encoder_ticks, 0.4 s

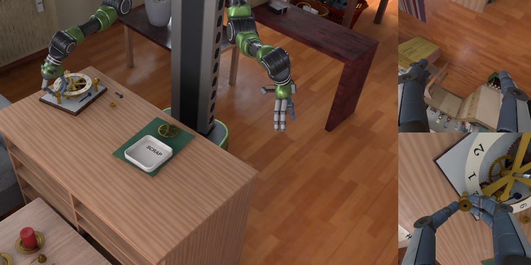R joints 4 18 73 -18 -55 -151, 635 -290 883, -1 0 -100, -89 46 1, 15, tips 0 -17 144, 12 15 146, -12 15 146. L joints 41 35 74 -29 -110 -44, 532 686 1057, 33 34 -88, -94 6 -33, 126, tips 0 75 145, 12 -74 147, -12 -74 147. Torso joints 746. Base. Camera 1766 919 2073, -68 -31 -67, -46 89 4
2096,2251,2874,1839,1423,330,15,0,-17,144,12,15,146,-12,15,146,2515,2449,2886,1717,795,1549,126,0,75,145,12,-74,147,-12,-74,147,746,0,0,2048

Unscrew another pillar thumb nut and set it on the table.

2114,2240,2888,1939,1463,173,0,0,-3,138,12,4,142,-12,5,142,2515,2449,2885,1716,795,1550,126,0,75,145,12,-74,147,-12,-74,147,747,0,0,2048
